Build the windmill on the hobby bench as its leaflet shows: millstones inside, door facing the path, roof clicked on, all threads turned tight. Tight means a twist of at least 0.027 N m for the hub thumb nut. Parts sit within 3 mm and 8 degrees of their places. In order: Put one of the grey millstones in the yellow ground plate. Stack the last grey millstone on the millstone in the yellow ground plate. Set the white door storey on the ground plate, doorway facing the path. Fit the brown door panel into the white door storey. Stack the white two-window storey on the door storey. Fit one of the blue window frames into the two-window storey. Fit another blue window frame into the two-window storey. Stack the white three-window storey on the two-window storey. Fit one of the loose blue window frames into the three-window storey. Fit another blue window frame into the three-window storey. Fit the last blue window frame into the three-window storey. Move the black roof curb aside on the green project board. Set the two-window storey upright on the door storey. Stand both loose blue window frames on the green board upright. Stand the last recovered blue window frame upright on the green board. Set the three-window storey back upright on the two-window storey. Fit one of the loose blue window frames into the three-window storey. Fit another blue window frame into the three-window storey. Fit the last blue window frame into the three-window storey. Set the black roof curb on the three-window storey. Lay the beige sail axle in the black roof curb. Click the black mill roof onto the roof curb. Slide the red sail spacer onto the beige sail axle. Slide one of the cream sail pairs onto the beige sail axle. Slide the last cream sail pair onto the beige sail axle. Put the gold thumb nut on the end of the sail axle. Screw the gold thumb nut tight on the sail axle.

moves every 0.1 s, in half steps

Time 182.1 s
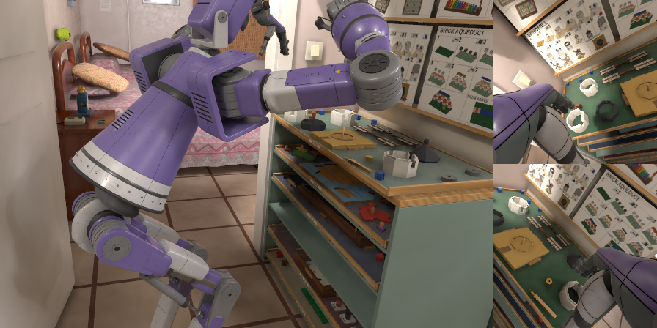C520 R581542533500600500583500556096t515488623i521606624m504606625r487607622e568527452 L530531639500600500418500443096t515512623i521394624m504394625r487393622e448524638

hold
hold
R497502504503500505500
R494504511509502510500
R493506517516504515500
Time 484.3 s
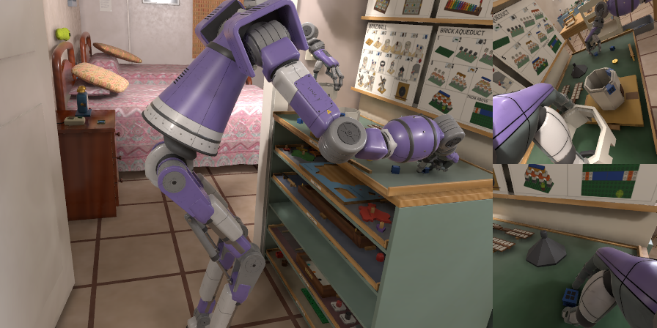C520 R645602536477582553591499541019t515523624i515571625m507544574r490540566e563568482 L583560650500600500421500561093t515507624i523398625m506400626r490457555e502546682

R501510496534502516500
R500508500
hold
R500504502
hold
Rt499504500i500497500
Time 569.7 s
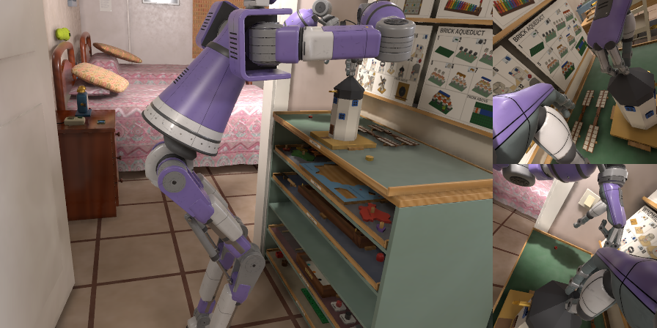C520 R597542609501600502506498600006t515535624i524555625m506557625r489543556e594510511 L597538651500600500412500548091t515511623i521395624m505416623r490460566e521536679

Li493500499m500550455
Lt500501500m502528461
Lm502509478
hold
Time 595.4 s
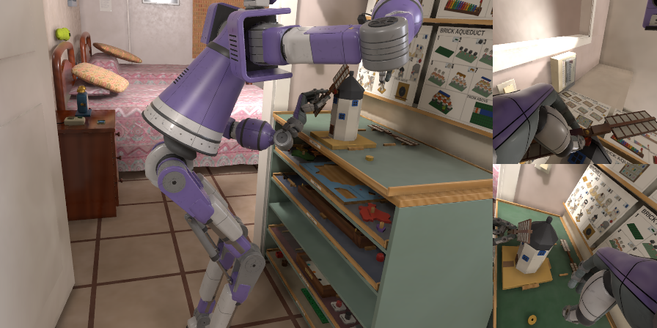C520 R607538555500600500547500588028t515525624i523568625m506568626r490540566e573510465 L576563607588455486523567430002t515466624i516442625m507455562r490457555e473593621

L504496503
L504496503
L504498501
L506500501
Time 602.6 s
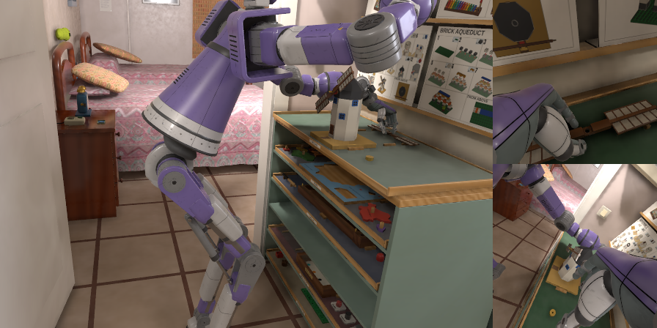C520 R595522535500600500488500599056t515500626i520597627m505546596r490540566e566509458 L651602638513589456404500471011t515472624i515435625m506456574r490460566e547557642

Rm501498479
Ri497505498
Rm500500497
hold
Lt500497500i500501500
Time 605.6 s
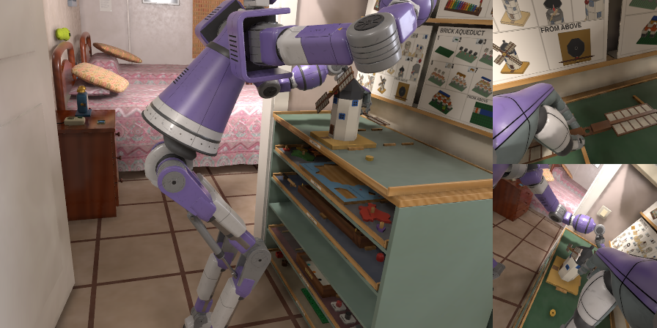C520 R595523535500600500488500599072t515488623i515605624m506544574r490540566e565509459 L627586655513589457404500471002t515465624i516441625m507456563r490458556e526564661

B481518499
B474525499
B469530499
B465533499
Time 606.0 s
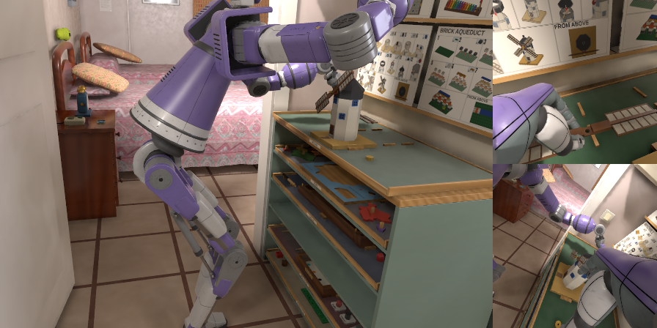C520 R582522541500600500488500599072t515488623i515605624m506544574r490540566e553509464 L615586661513589456404500472002t515465624i516441625m507456563r490458556e514564666

B463535499
B464534499
B466532499
B470528499
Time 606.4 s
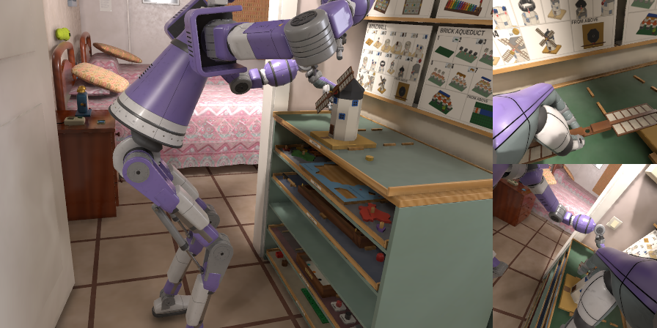C520 R563522550500600500488500599072t515488623i515605624m506544574r490540566e534509473 L597586670513589456404500472002t515465624i516441625m507456563r490458556e496564676

B477522500
B483517500
B491509500
hold
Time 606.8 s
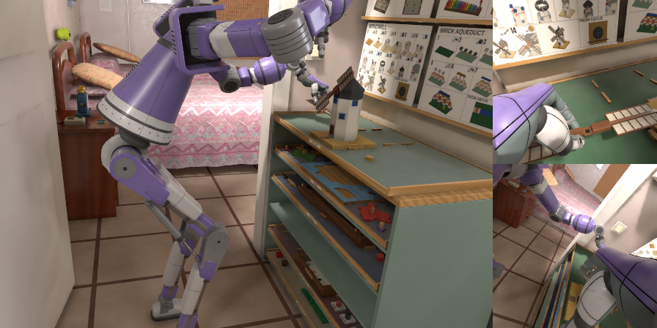C520 R553522555500600500488500599072t515488623i515605624m506544574r490540566e524509478 L587586675513589456404500472002t515465624i516441625m507456563r490458556e486564680

hold
hold
hold
hold
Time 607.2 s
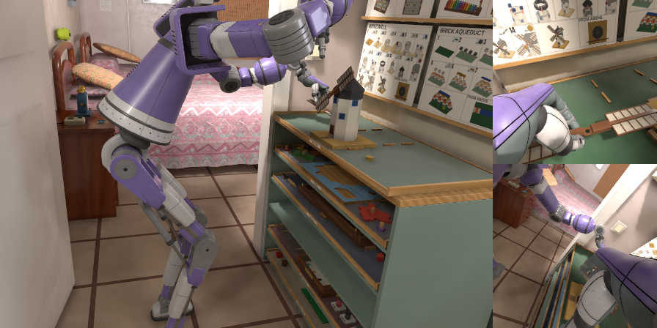C520 R554523555500600500488500599072t515488623i515605624m506544574r490540566e525509478 L588586674513589456404500472002t515465624i516441625m507456563r490458556e486564680

hold
hold
R505516519513498496500t500508502i500498501 L482482489496492499500
R508532540526496492500t500513502i500492502 L461462477488482498500
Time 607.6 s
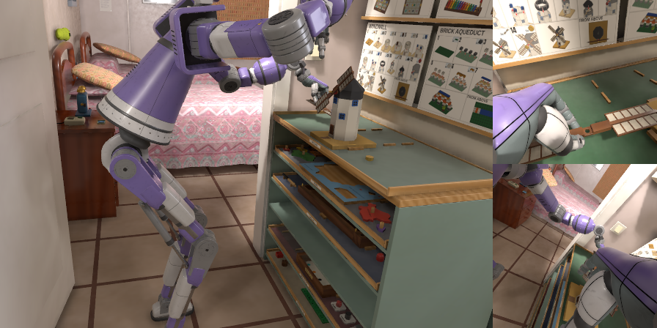C520 R555524557501600503488497599070t515489623i515605624m506544574r490540566e524510478 L586585674514589456405500470002t515465624i516441625m507456563r490458556e485564681

R508544562530496491500t500516501i500489501 L439452466473474502500
R507550578532496491500t500512500i500488501 L423454461458470509500
R501552591534494491500t500509499i500493499 L415464460447472514500
R495550594536494490500t500511500i500492500 L412474457445478515500
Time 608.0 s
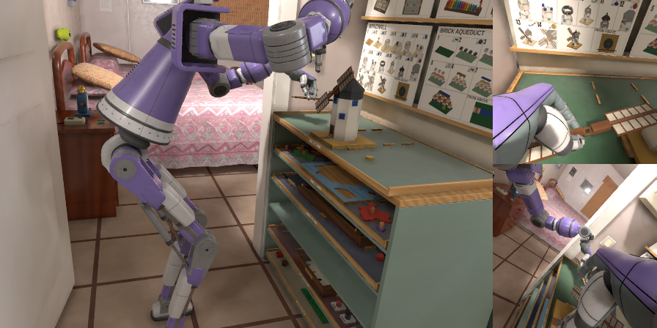C520 R556533572506597525484477596046t515506624i515591626m506544574r490540566e525515478 L572575666521576438413486453002t515465624i516441625m507456563r490458556e473570682

R484548595538494488500t500514500i500490500 L410482455442488519500
R473544591540494488500t500513500i500489500e509530508 L412488453442494521500t502491497m500499499r500499499
R461542589547494487500t500510500i500490500 L415494451441502525500
R450538583551494486500t500507500i500489500 L417498450443508527500
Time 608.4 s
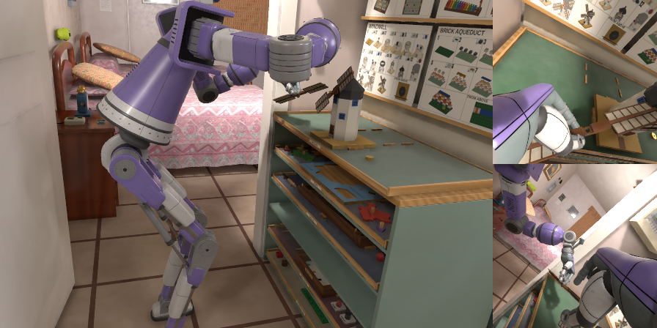C520 R551542593512585552476452585026t515521624i515579626m506544574r490540566e527522480 L553572655517548414420456460002t516465624i516441625m507455563r490457556e461577680

R445536566551494488500t500501500i500493500 L425498451446512530500
R443534551549496488500t500502500i500494500 L430498448448516534500
R449530536542498489500t500502499i500496499 L434498445449518536500
R453528527536498492500t500507498i500492498m500500498r500500498 L438496445451518537500
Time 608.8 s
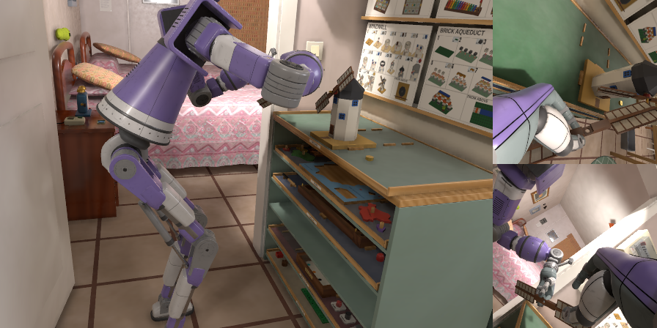C520 R541548605517562577469430564018t515524624i515571626m506544574r490540566e525538482 L538570644501516401431428488002t516465624i516441625m507455563r490457555e455580677

R456528519534498491500t500500499i500498500m501500500r500500501 L440494444453518537500
R457532513534498491500t500502500i500495500m500500499r500501500 L445494442455518539500
R458538511538498490500t500497501i500502501m500500501r500500501 L456492450462514534500
R460544512540498490500t500502500i500497499 L468494460469510529500e492514472
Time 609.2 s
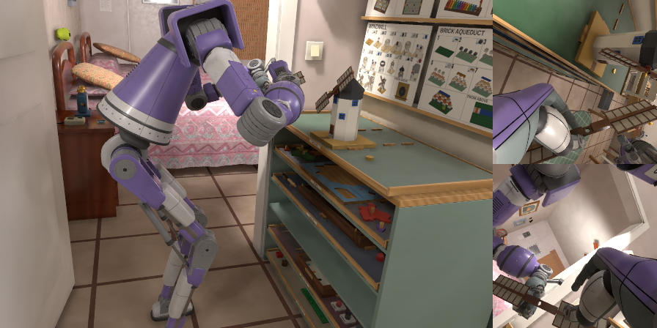C520 R532553609518540590463418544014t515526624i516566625m506543573r490541565e510564487 L526567633490485402453414518002t516465624i516441625m507455563r490457555e451584672

R474540520534498491500t500498501i500502500 L484496477481506517500
R487530528523498494500e437574565
R496516524513498496500e470542544 L500500500
R498506510i499501500
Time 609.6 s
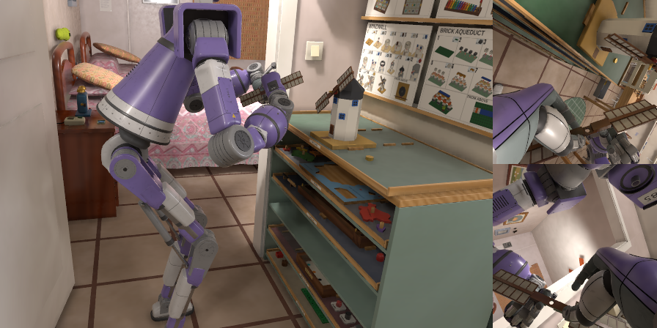C520 R528559614519521596458413527016t515524625i516568625m506543574r490540566e495581499 L524566630489476404460412526002t516465624i516441625m507455563r490457555e450585670

R500502500500500500500
hold
R500500500
hold
L502500500
